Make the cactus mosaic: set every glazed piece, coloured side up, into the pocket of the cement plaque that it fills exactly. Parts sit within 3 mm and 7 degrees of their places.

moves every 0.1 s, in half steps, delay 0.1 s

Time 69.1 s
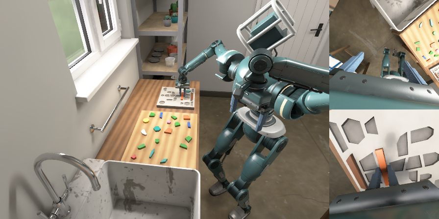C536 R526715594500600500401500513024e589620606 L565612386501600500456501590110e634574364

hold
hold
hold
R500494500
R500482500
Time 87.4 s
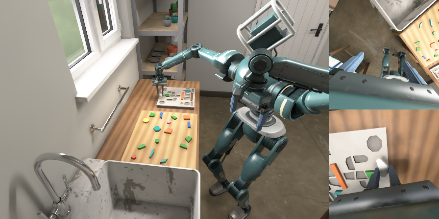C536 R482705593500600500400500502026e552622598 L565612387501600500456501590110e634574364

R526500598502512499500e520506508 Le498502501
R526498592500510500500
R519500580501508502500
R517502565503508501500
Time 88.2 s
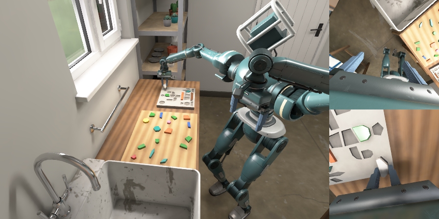C536 R490706626500600500401500514026e555623599 L565612387501600500456501590110e634575364

R500508504
R500506500
hold
R500502500
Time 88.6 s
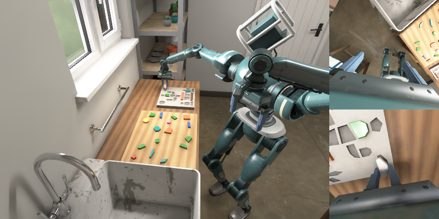C536 R490708627500600500401500514026e554623599 L565612386501600500456501590110e634575364

hold
hold
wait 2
R500506500
R500512500500498500500
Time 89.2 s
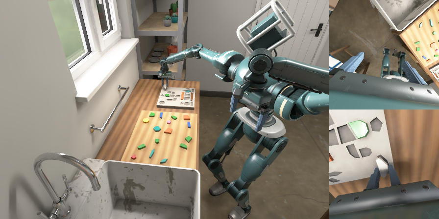C536 R491708627500600500401500514026e554623599 L565612386501600500456501590110e634575364

R498518501
R498520501500498500500
R500516500
R500512500
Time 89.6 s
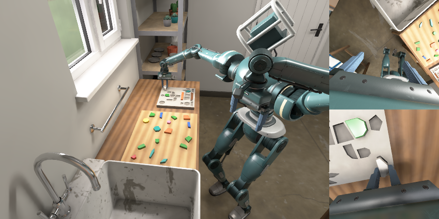C536 R490712627500600500401500513026e552624598 L565612386501600500456501590110e634575364

R500510500
R500508500
R500508500
R500508500
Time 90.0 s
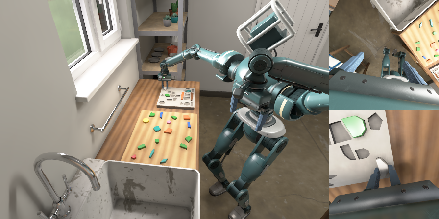C536 R490714627500600500401500513026e550624597 L565612386501600500456501590110e634575364

hold
R500502500
hold
hold
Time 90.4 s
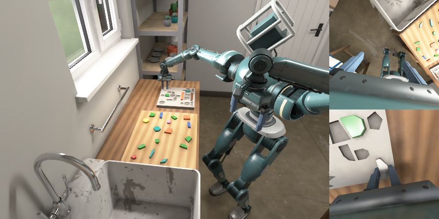C536 R490715627500600500401500513026e549624596 L565612386501600500456501590110e634575364

R500502500500500500521
hold
hold
hold
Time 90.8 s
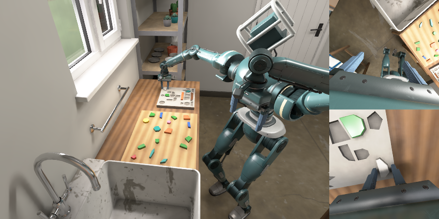C536 R490715627500600500401500513044e549625596 L565612387501600500456501590110e634575364

hold
hold
R500494500
R500482500
R499470494
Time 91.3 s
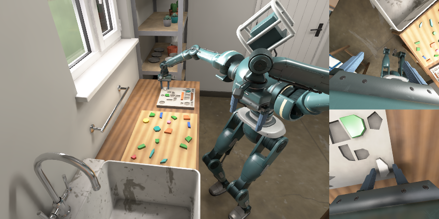C536 R490715627500600500401500513047e550624597 L565612386501600500456501590110e634575364

R497462486
R493466472
R489480454500502500500
R483492435500504500500
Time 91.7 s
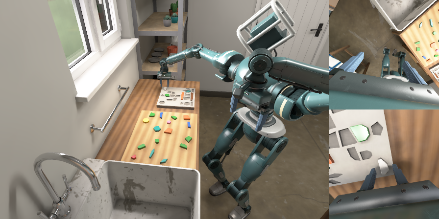C536 R490708624500600500401500513047e555623599 L565612386501600500456501590110e634575364

R479498417499504498500
R479500408499504498500
R477502400500504500500
R475502396500506500500
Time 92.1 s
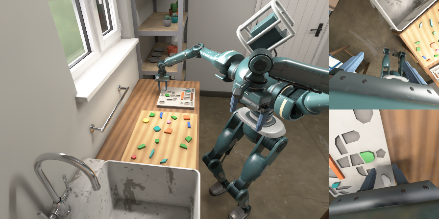C536 R486706607500600500401500516047e555623599 L565612386501600500456501590110e634575364

R473500395500506500500
R474500397498506501500
R474502399498504501500
R477502400500504500500
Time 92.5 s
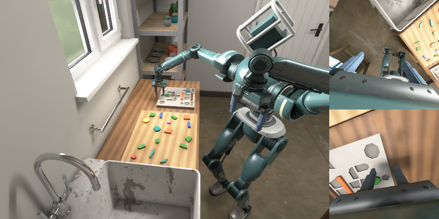C536 R480706584500600500402500520047e549623596 L565612386501600500456501590110e634575364

R476500398500506500500e454500469
R475500396e449496465
R474500397500504500500e446496460
R477500404500506500500
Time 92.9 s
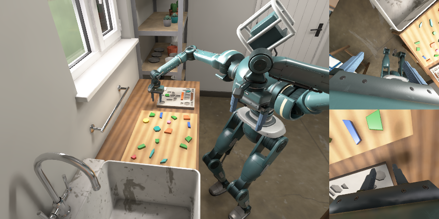C536 R475706562500600500403500523047e539623590 L565612387501600500456501590110e634574363

R478500410
R482504427497504499500
R486506444
R490510462500502500500
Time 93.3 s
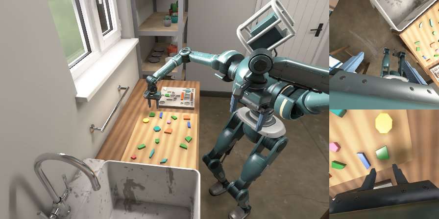C536 R470707543500600500404500527047e529624580 L565612386501600500456501590110e634574364

R496512478
R497510490
R498506496
R499504498
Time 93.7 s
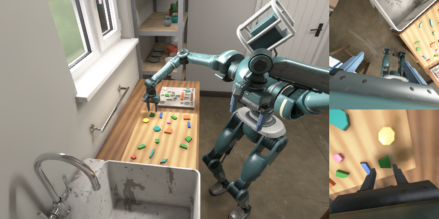C536 R469709537500600500404500528047e526625577 L565612386501600500456501590110e634574364

hold
hold
hold
R497506499
R496514497500498500500
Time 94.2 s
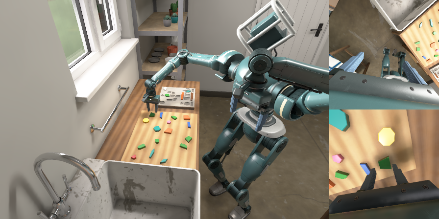C536 R469709537500600500404500528047e526625576 L565612386501600500456501590110e634574364

R496520497
R496524497500498500500
R499524498
R499522498
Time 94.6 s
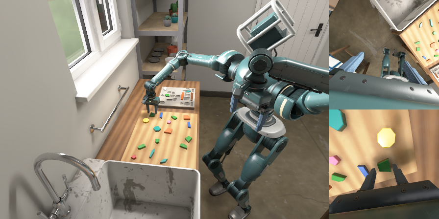C536 R468713536500600500404500527047e524626574 L565612386501600500456501590110e634574364

R500516500
R500510500
hold
hold
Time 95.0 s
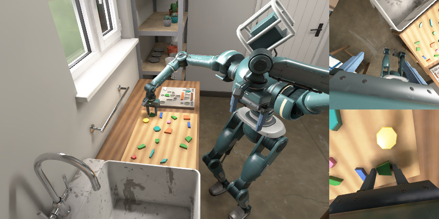C536 R468717536500600500404500526047e524628573 L565612386501600500456501590110e634574364

hold
R500500500500500500460
R500500500500500500460
R500500500500500500460
R500500500500500500464
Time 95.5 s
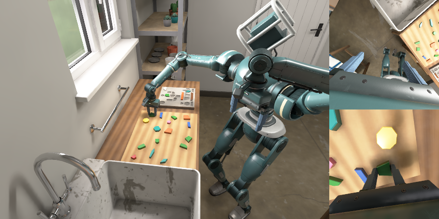C536 R468717536500600500404500526036e524628573 L565612386501600500456501590110e634574364

hold
hold
R500494500
R500482500
R501470502
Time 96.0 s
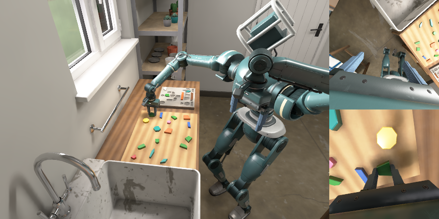C536 R468716536500600500404500526035e524628573 L565612386501600500456501590110e634574364

R504460507500504500500
R510458515500510500500
R514458524500518500500
R521472534500524500500
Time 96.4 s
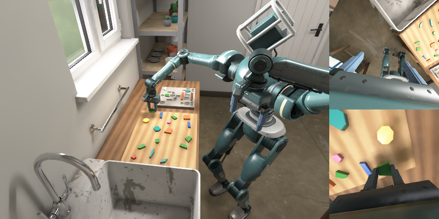C536 R470708538500600500405500531035e526625577 L565612386501600500456501590110e634574364

R526486543500530500500
R531498549500534500500
R533500553500536500500
R534500555500536500500
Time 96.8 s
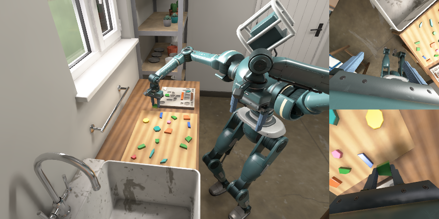C536 R474705547500600500413500550035e534623585 L565612386501600500456501590110e634574364

R534500555502536499500
R534500555502536499500
R534500555500538500500
R534500555500538500500
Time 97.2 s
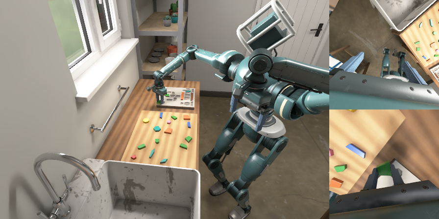C536 R483705560500600500433500574035e543623593 L565612386501600500456501590110e634574364

R533500553500536500500
R533500553500536500500
R534498555500536500500
R534498555500536500500e547502519
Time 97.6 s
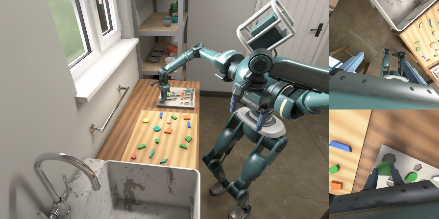C536 R490705572500600500456500590035e553622599 L565612386501600500456501590110e634574364

R535500552500538500500e548504516
R535500552502538499500e546504513
R534500555502536499500
R531500554500534500500
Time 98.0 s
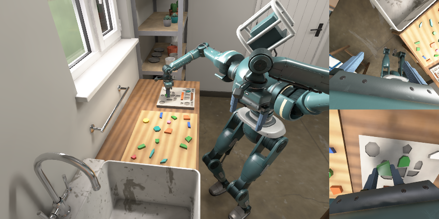C536 R497705584500600500483500599035e564622603 L565612387501600500456501590110e634575364

R529500550500534500500
R526500543500530500500
R521500534500522500500
R517502525500516500500
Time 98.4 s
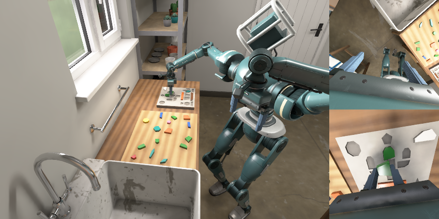C536 R503705594500600500507500600035e572622605 L565612387501600500456501590110e634574364

R511506517500512500500
R505510511
R503510505502504499500
R501508502
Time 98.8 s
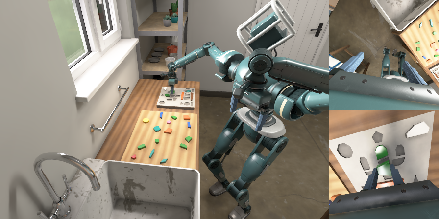C536 R505707597500600500514500599035e574622605 L565612386501600500456501590110e634574364

R500506500500500500500
R500504500
hold
hold
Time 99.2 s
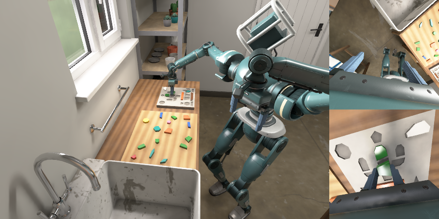C536 R506708598500600500515500599035e574622605 L565612386501600500456501590110e634574364

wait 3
R500508500e499510498
R502514499e500508500
R502516499
R502516499500498500500
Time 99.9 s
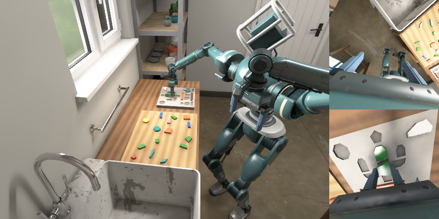C536 R506710597500600500515500599035e574623605 L565612387501600500456501590110e634574364

R500514500
R500512500
R500510500
R500510500
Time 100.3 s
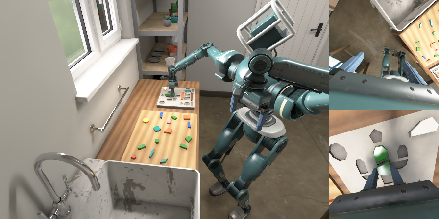C536 R506713597500600500514500599035e572623605 L565612386501600500456501590110e634575364

R500510500
R500508500
R500504500
R500502500
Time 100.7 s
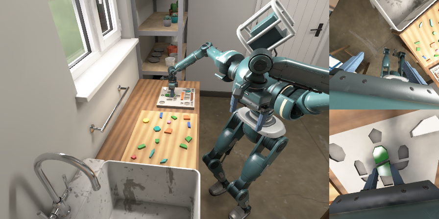C536 R506715597500600500514500599035e571623604 L565612386501600500456501590110e634574364

hold
hold
R500502500500500500511
hold
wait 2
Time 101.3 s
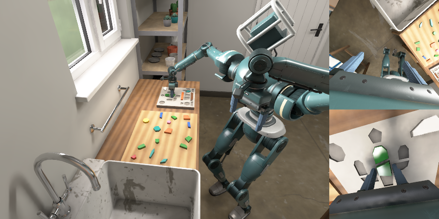C536 R506715597500600500514500599046e571623604 L565612387501600500456501590110e634575364

R500494500
R500482500
R500470496
R503462487500498500500
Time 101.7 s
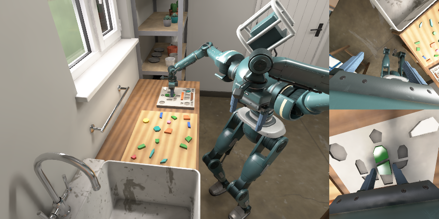C536 R506713597500600500514500599046e572622605 L565612387501600500456501590110e634575364

R506466472500494500500
R507480452500490500500
R509492433500486500500e499504498
R515498417500482500500e493504499
